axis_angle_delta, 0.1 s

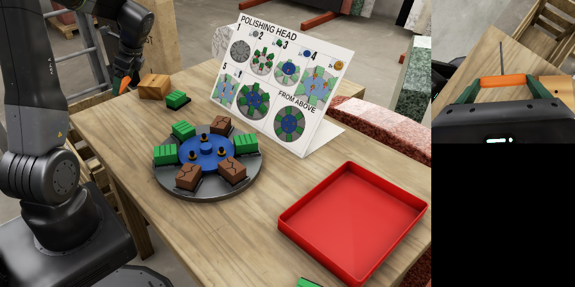R 386 303 121, -28 33 -90, 76 65 0, 95. Base. Camera 67 -642 631, 44 63 -64, 79 -61 -6

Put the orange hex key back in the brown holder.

position: 0.8 0.3 2.3; rotation: -0.77 -0.64 0.00 7.8; gripper: 8.5
